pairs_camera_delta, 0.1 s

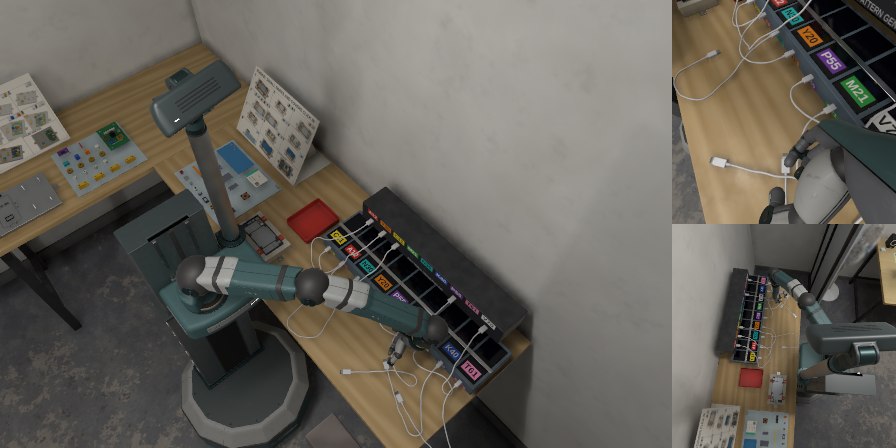R 159 411 1663, -56 78 30, 15 -26 95, 18, tips 17 24 106, 17 70 108, 7 44 74. Base. Camera 1703, -3 -57 -82

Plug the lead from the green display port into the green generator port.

position x=-36 y=+7 z=+8 rotation rx=+10.1 ry=-16.0 rz=-7.5 thumb thumb_x=+0 thumb_y=+0 thumb_z=+0 middle middle_x=+0 middle_y=+0 middle_z=+0 | base forward=+0 left=+0 turn_left=+0.0
